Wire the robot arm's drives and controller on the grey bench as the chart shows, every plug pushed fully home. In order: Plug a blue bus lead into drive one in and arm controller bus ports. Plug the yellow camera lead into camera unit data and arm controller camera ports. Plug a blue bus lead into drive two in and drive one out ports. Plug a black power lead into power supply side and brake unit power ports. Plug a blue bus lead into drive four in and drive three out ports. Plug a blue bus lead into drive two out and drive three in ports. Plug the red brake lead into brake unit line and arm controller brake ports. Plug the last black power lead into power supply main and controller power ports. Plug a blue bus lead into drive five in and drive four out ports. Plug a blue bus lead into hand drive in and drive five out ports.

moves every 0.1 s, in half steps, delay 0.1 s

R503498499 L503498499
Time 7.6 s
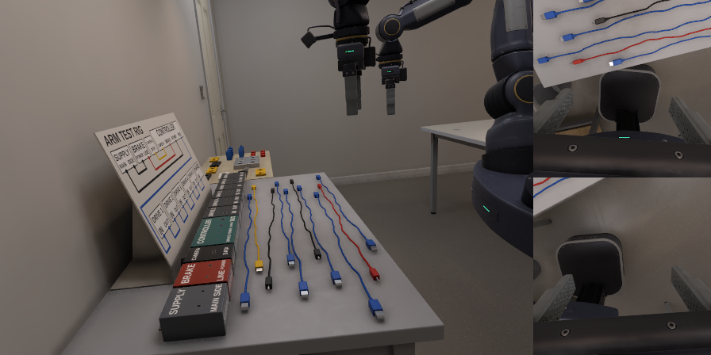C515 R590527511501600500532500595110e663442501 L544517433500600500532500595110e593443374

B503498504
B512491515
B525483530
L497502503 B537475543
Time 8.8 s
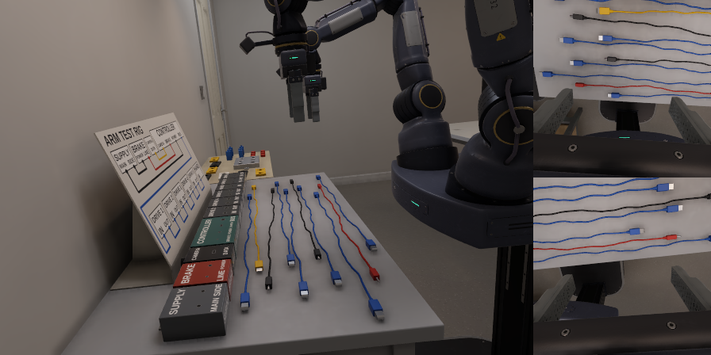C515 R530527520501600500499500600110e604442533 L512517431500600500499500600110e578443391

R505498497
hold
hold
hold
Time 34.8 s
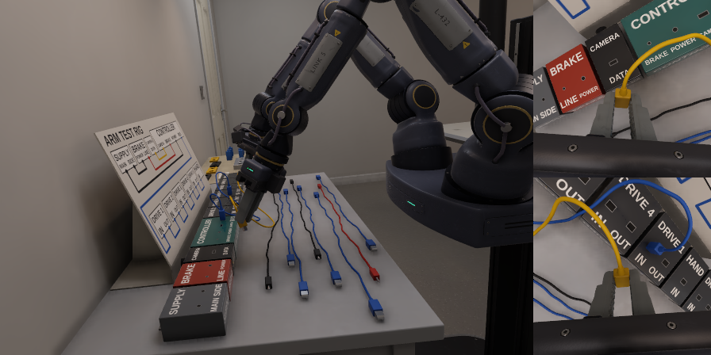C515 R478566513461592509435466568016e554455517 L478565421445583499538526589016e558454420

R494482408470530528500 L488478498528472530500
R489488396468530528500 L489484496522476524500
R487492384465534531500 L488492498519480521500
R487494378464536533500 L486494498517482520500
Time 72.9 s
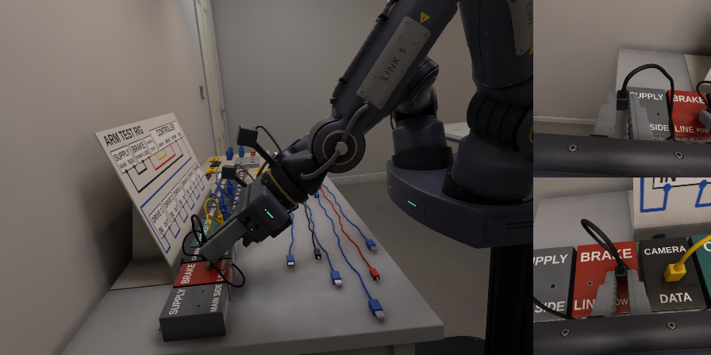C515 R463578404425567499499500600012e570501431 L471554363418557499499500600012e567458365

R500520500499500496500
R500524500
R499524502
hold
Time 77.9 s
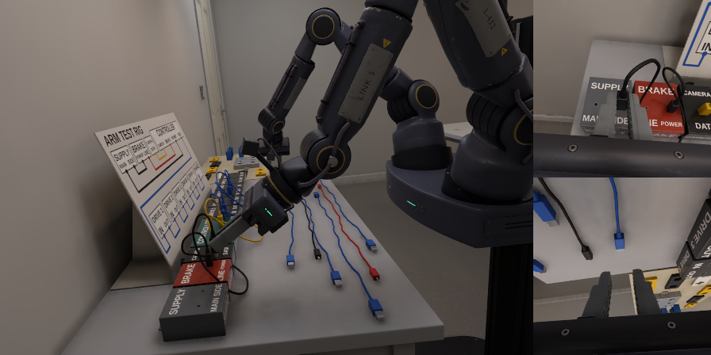C515 R501572569499576565400498500024e541465508 L470562382418557499499500600012e554460379

R501556515 L475542500
R502548501 L475540500
R503532499 L477534499
R503514499 L484522499
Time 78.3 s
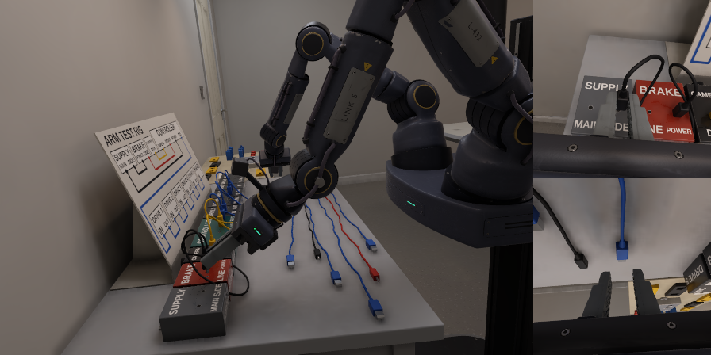C515 R500582572499574567400500498024e535473506 L464570383418557499499500600012e547467380

L490514499
R502500501 L496506501
hold
hold
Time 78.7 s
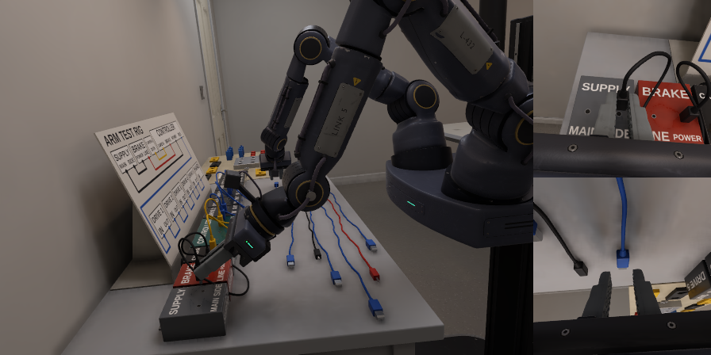C515 R501583572498574567400500498024e535474506 L462573382418557499499500600012e545469379

hold
hold
hold
R501498498 L503498499
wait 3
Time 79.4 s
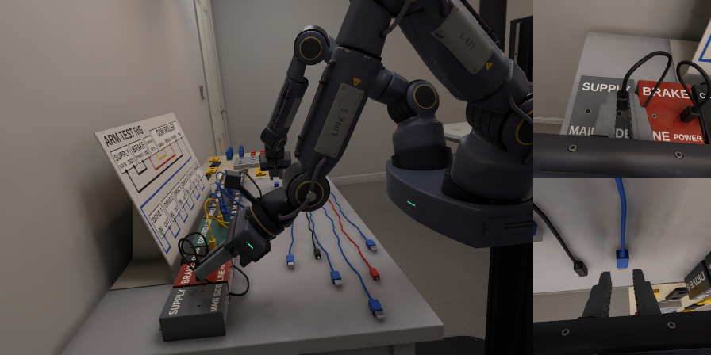C515 R500583572498574567400500498024e535474506 L462573382418557499499500600012e545469379

L503502499500498500500
L503506499
L503512499
L503516499
L504516499
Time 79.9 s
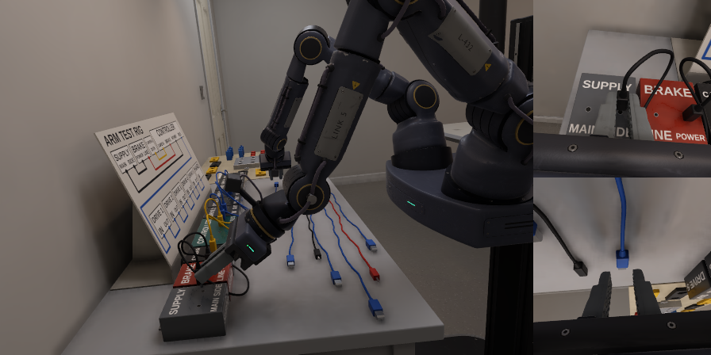C515 R500583572498574567400500498024e535474506 L462575382418557499498500600012e544471379

L502514501
L502510501
L503510499
L503510499501500498500
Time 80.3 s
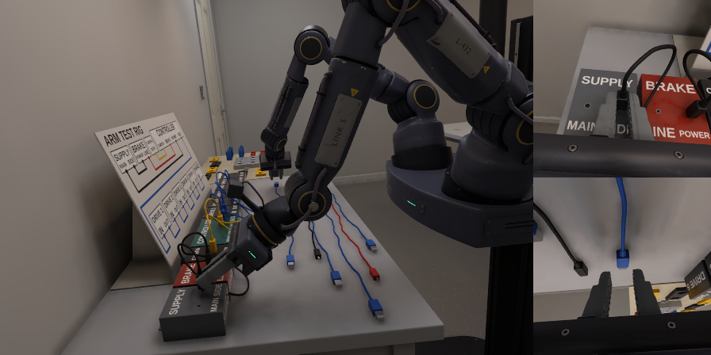C515 R500583572498574567400500498024e535474506 L462577382418557499498500600012e542472379

hold
hold
L502510501
L502514501
L502520501499500496500
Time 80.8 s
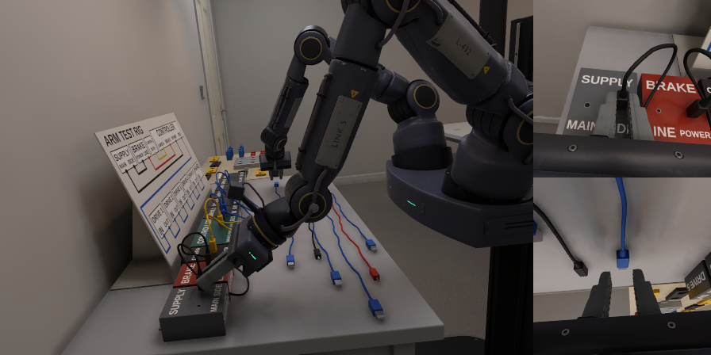C515 R501583572498574567400500498024e535474506 L462577382417556498498500600012e542473379

L500524500
hold
L503516499
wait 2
L503508499
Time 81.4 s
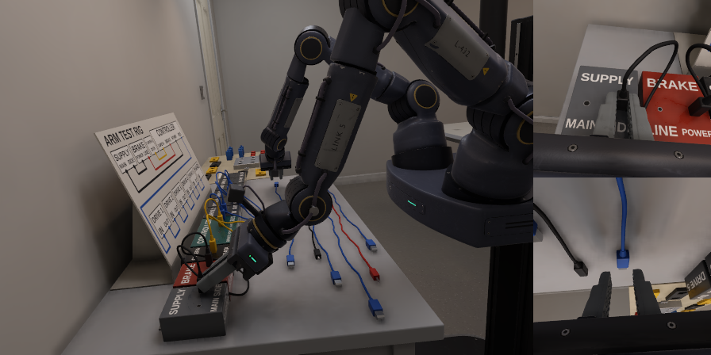C515 R501583572498574567400500498024e535474506 L462579382418557498498500600012e541474379

L503500499501500496512
R503498499 L502498501501500498500
hold
hold
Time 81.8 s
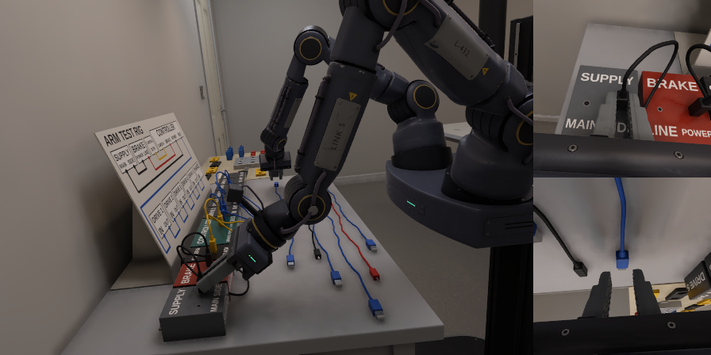C515 R500583572498574567400500498024e535474506 L462579382418557499498500600017e542473379

hold
hold
hold
L503498499
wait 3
L510494501
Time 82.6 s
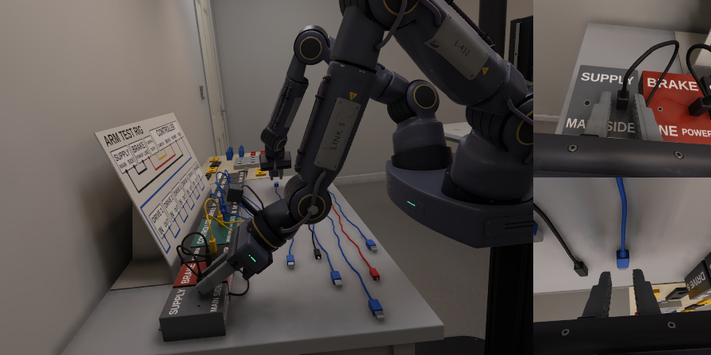C515 R501583572498574567400500498024e535474506 L462579382418558499498500600024e542473379

L519488500
L535478501497502497500
L547472503492506491500
L554468503485516482500
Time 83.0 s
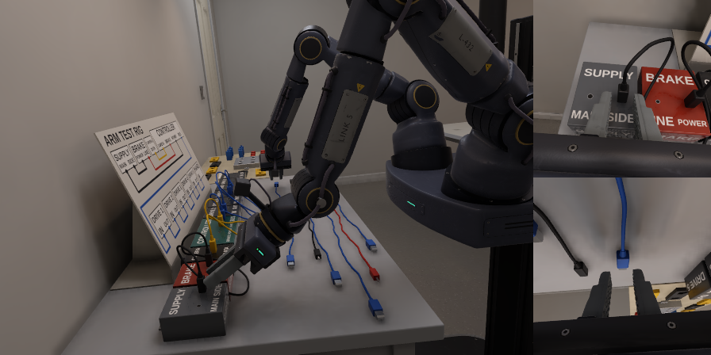C515 R501583572498574567400500498024e535474506 L469575382420560499500502600024e546468380

L554470501474524475500
L557470499469530467500
L556470503464532463500
L553472506462534461500
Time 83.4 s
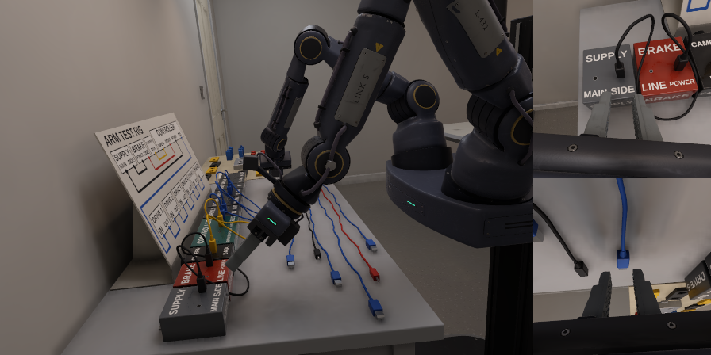C515 R501583572498574567400500498024e535474506 L480569382434575499521520596024e557456384

L549480518462534461500
L540490532462534461500
L533498546462534461500
L530504558460534460500
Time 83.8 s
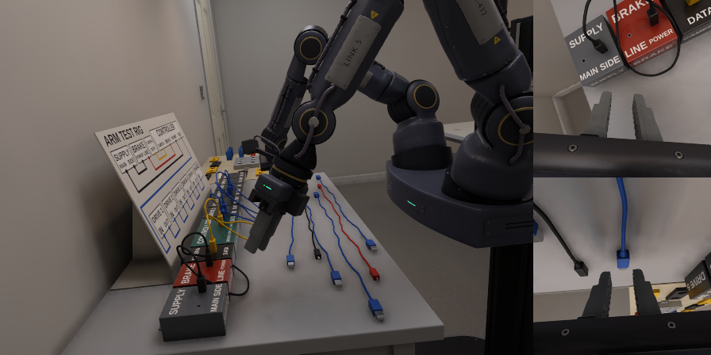C515 R501583572498574567400500498024e535474506 L488566388456589491551534579024e561451398

L528508562460534460500
L528508562460534460500
L527506559462532461500
L528504562462534461500
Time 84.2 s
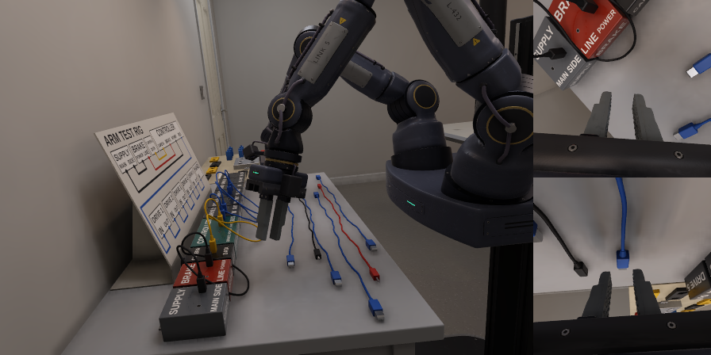C515 R500583572498574567400500498024e535474506 L494568400477594473577534554024e558453415

L527504559464534463500
L527504559464534463500
L525504559462534461500
L524504556462532461500
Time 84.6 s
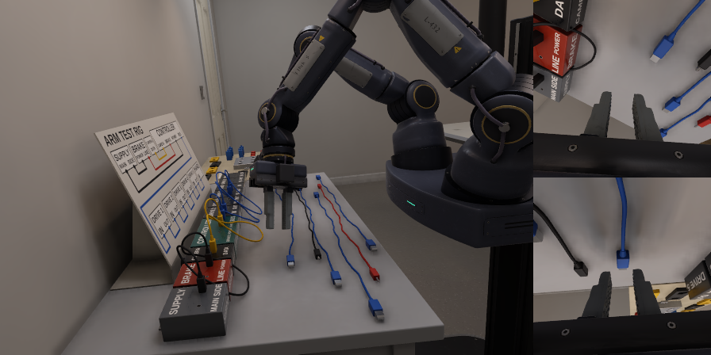C515 R501583572498574567400500498024e535474506 L499569413493587452595521525024e555459429

L523506554465532464500
L519516544472526470500
L516530535478520476500
L509548518487510487500
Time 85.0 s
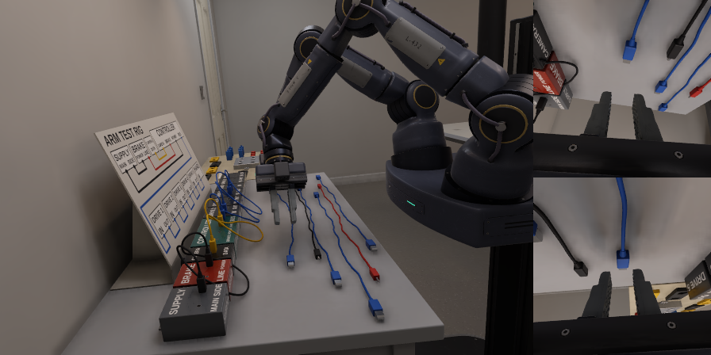C515 R501583572498574567400500498024e535474506 L502572423501576435600502504024e551469441

L506558508
L503550499500502500500
L501534496
L501516496500500500500
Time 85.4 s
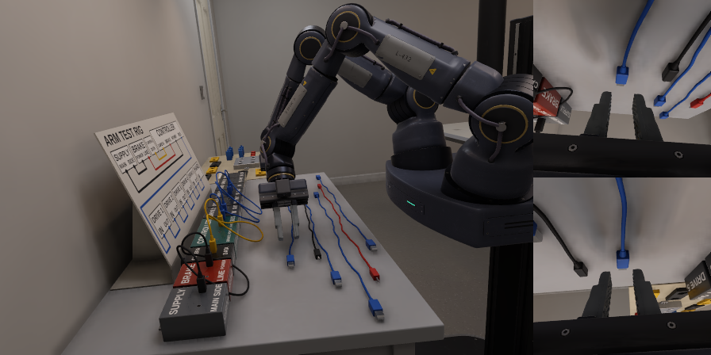C515 R500583572498574567400500498024e535474506 L503582424501574433600500501024e548476445

hold
hold
L503498499
hold
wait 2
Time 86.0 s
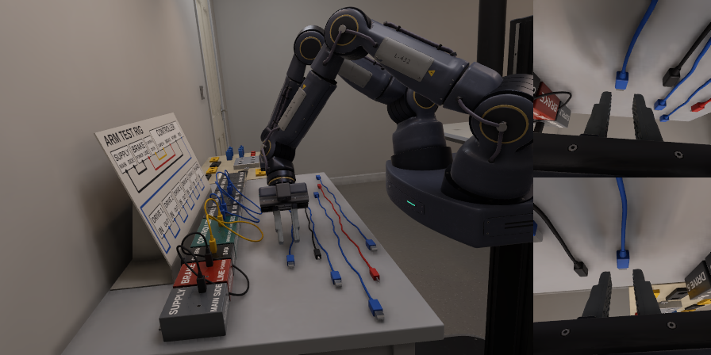C515 R501583572498574567400500498024e535474506 L503583424501574433600500502024e547477445

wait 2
R501502503500504500500 L502504488500502500500
R501510511500510500500 L502512480500504500500
R500518515500512500500 L502522475502504501500
R500524515500510500500 L501528477502504501500
R501524509500506500500 L501530484
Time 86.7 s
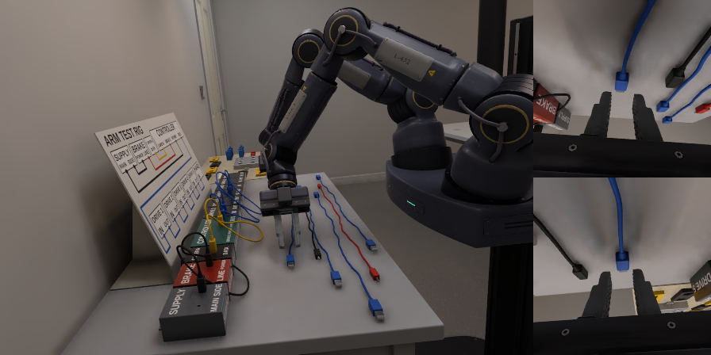C515 R500586574503574567400500504024e532478509 L503586420500575433600500499024e546478445

R501522503 L501528492499502502500
R501516498 L501522498
R501512498500500500500 L502514501
L502506501
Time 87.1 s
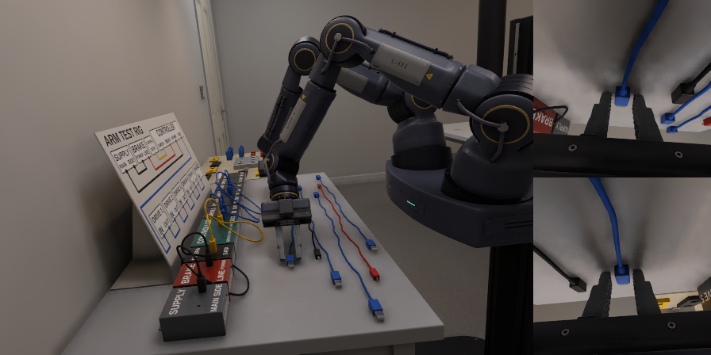C515 R500591575504574567400500506024e530481509 L503591419498574433600501498024e545482446

L503504499
hold
R503500499500500500476 L503504499501500498476
hold
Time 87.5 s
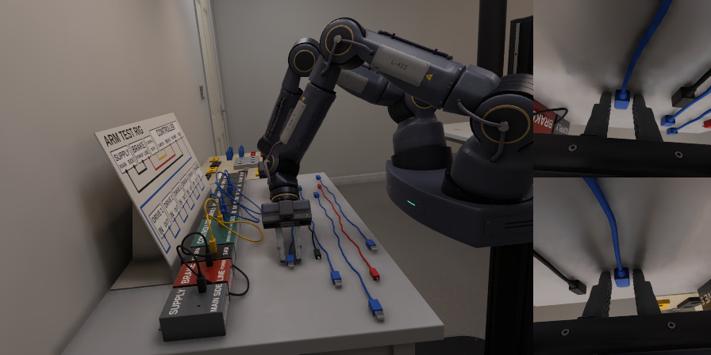C515 R500591575504574567400500506024e530481509 L503591419499574433600500498024e544482446

L503504499502500501500
hold
hold
hold
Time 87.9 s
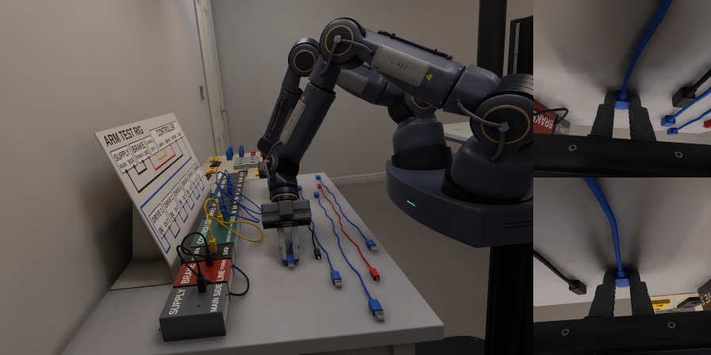C515 R500591575504574567400500506015e530481509 L502591419498574433600501498015e544482446

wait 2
R501492498497502501500 L501494504502498501500
R496480499497504503500 L498484514503496503500
R492462499494506506500 L493464529506494506500
R489450501491508510500 L489450541510492509500
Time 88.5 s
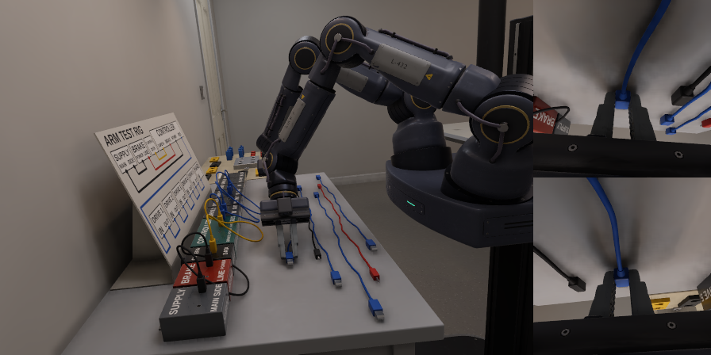C515 R499588575504576565400498509015e533478512 L502588422498576435600502500015e546480446

R487444502487514515500 L485446546515486513500
R484450499483518520500 L484450549517482518500
R482458496475524526500 L481458553522476522500
R482468496469530532500 L482466557527474526500
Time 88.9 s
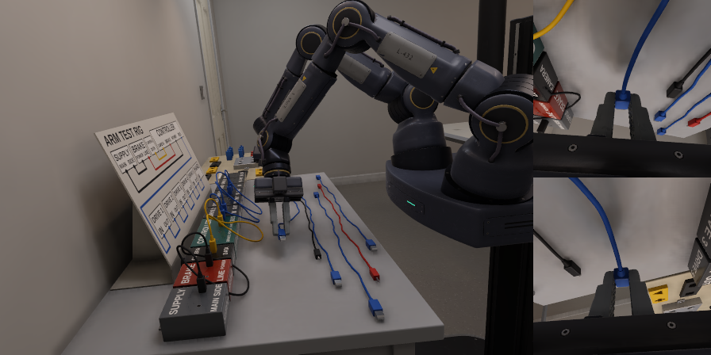C515 R496578575501584554403487522015e540469520 L498578432496583444598514513015e550472443

R480472496467534536500 L482472557529470528500
R478472495467534536500 L480472556530470531500
R478472495466534535500 L477472558530470531500
R480470496465534537500 L480472556531470529500
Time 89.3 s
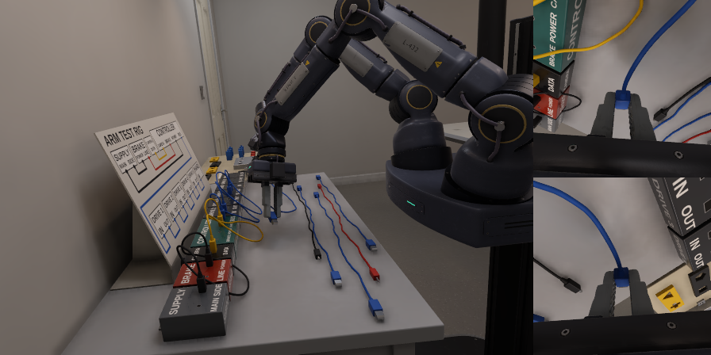C515 R491573574490593534417473549015e549463532 L494573444488591461588528538015e553467441

R478470495465534537500 L479472558531470529500
R478468495465534537500 L478470556530470531500e527482509
R478470497466532535500 L478470554530470531500e529486514
R475468498465534537500 L477468558532470531500e531486516
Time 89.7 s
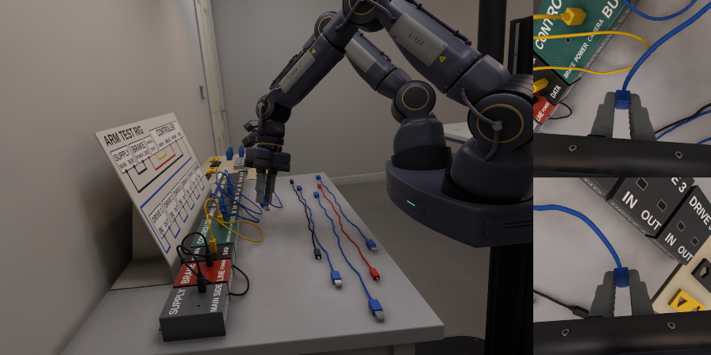C515 R486567574471594516440469574015e559461542 L489567456475594476571534562015e559463443

R475470498467534536500 L477472560532470531500
R475472498468532534500 L474476561530470531500
R475478500471528533500 L471482570532468531500
R472484502474526529500 L469486578532468531500
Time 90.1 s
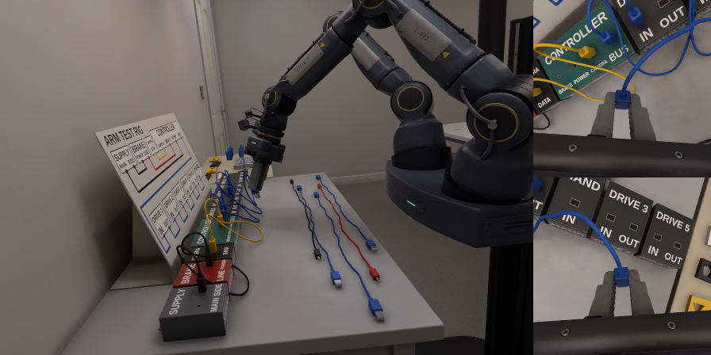C515 R481562574451587504466477591015e567461550 L483562470459591490547531583015e565463448

R470490503474526527500 L465490588533466534500
R467494504475524526500 L462492591535464536500
R467494504477522526500 L462492591536464537500
R468494502477522524500 L464494587535466534500
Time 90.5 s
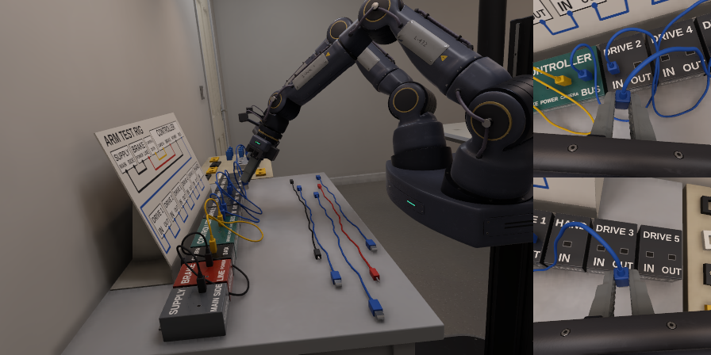C515 R474561575436577499485489598015e570466558 L475561488439580498518517597015e572472463

R468502502480520523500 L463502576530470531500
R468514502484516518500 L463512557523476526500
R466530502490510511500 L463528536515486518500
R465538499496506507500 L465540516510494509500
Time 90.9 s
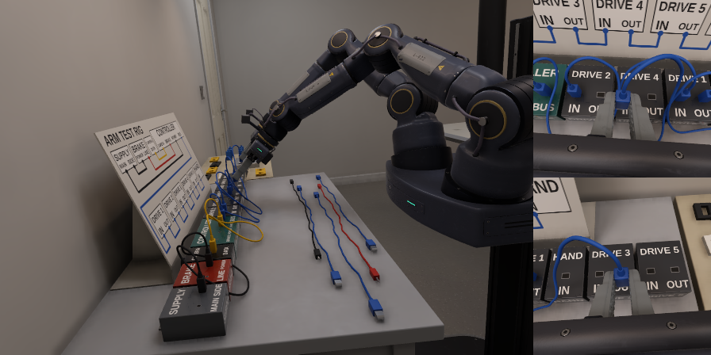C515 R467564576427568499498500600015e570474566 L468563502427568499500502600015e576488475

R467540498 L468542502
R473538498 L472538497
R482526496 L482526498
R490514497 L490516497
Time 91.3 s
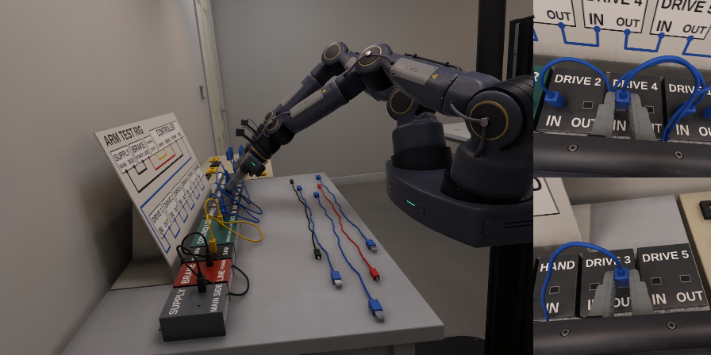C515 R461572576426567499499500600015e565482569 L461571502426567499499500600015e570496476

R496504499500500500500
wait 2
R503496497
L501500498
R501500498 L501502498
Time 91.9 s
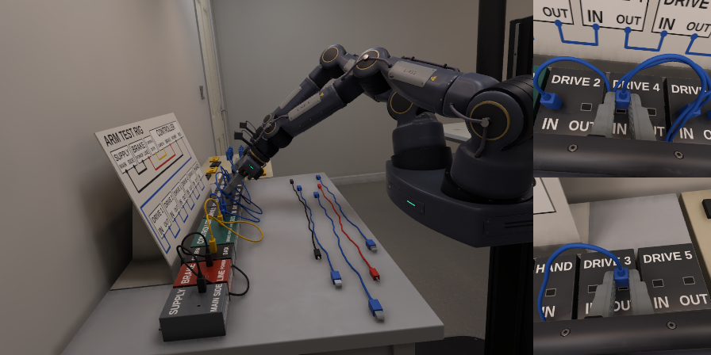C515 R460573576426567499499500600015e564483568 L461572502426567499499500600015e569497476

R501506498 L501508498
R501510496 L500512500500498500500
R501512496 L500516500
R501514496500498500500 L502514501
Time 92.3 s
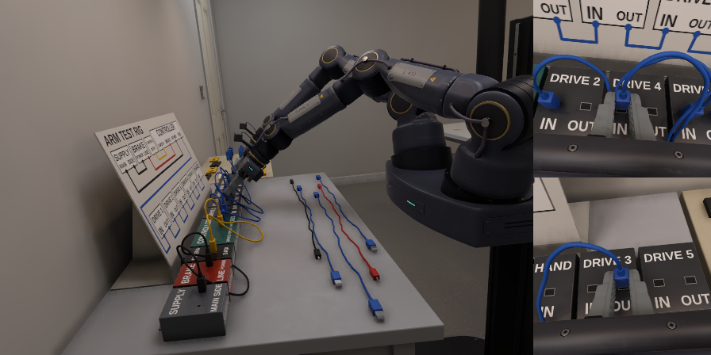C515 R460574576426567499499500600015e563485569 L460574502426567499498500600015e569499477

R503512499 L503514497
R503508499 L503512499
R503508499 L501512498
hold
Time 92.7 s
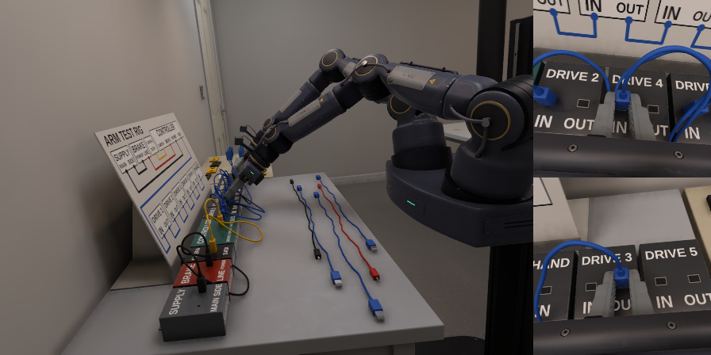C515 R460577576426567499498500600015e564487570 L461577502425567499498500600015e569501477

hold
hold
R503508499 L501506498
R503512499 L501510498
R503514499 L501516498501500498500
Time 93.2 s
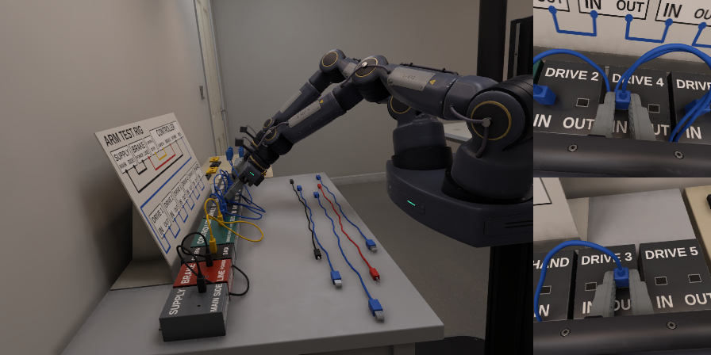C515 R460577576426567499498500600015e563488571 L461577502425567499498500600015e569502477

R503516499501500498500 L501520498
R503520499 L499524497499500496500
R503524499499500496500 L499526497
hold
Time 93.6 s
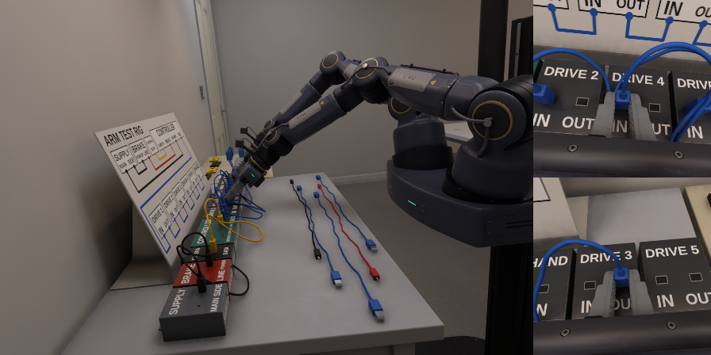C515 R460579576425566499498500600015e563490571 L461579503426567498498500600015e568503477

hold
hold
R503506497 L501510496501500498500
R503498497501500498512 L501502496501500498512
R503496497 L501500496
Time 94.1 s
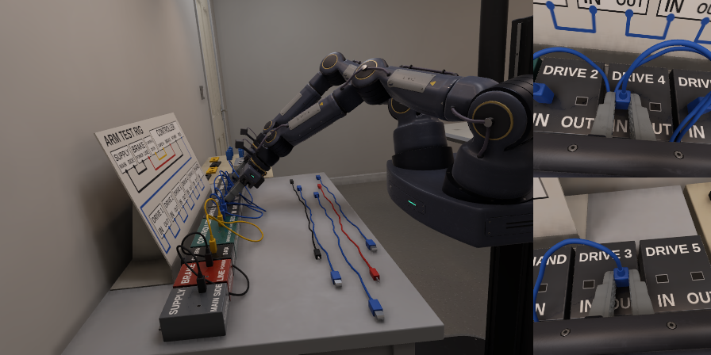C515 R460579576426567499498500600015e563489571 L461579503425566498498500600015e569503478

hold
R501494496500500500500
hold
hold
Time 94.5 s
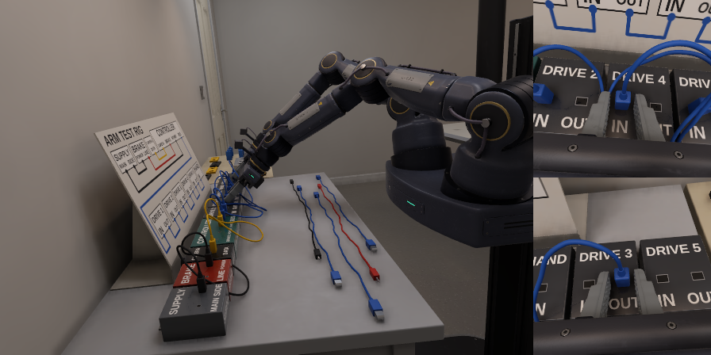C515 R460579576426567499498500600027e563489571 L460579502426567498498500600027e568502477

R503498499
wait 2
R511494499 L509494499
R519488500 L519488500
R534478500503498499500 L534478500500502500500
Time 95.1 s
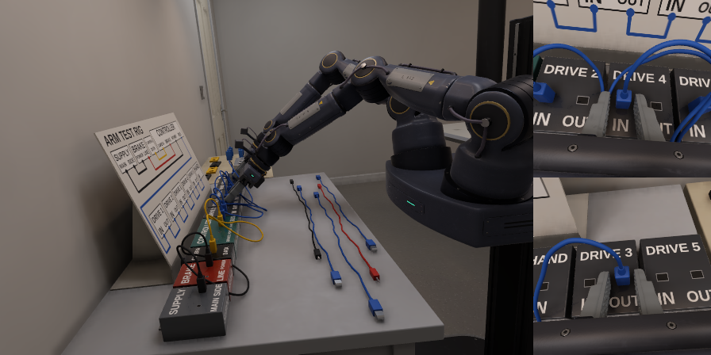C515 R461578576426567499498500600027e565487572 L462578502426567498498500600027e570501478

R545472498506494494497 L544472500497504497497
R551470498515486486500 L551468499492508493500
R552470496522478478500 L551468498487512487500
R553470498528470471500 L551466498484516484500
